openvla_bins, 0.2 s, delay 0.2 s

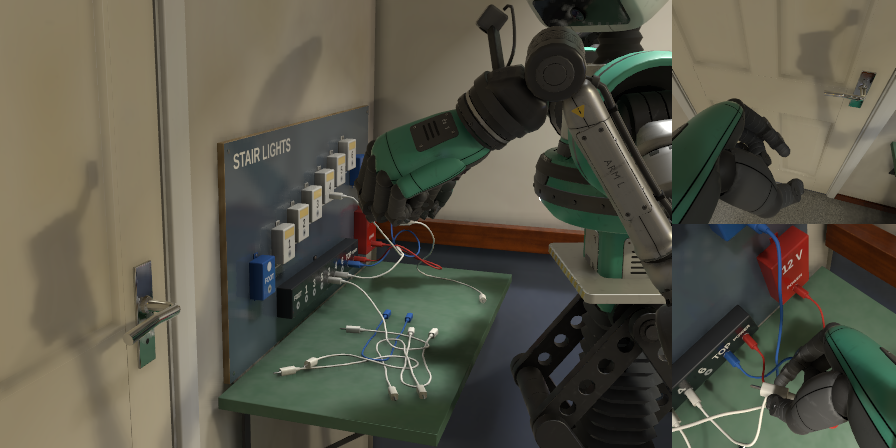R 163 -11 1819, -53 81 -24, -16 19 97, 1, tips 16 35 124, 16 57 125, 6 45 63, -10 43 56, -22 42 51. L 58 -14 808, -12 66 74, 98 -5 20, 14, tips 15 -26 124, 15 -67 125, 6 -43 74, -10 -41 66, -21 -39 60. Base. Camera 1389, 1 -97 -23

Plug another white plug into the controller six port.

101 156 124 117 159 137 1 128 130 128 128 127 128 128 128 128 128 128 128 128 128 128 128 128 128 128 128 128 38 128 128 128 128 128 128 128 128 128 128 128 128 128 128 128 128 128 128
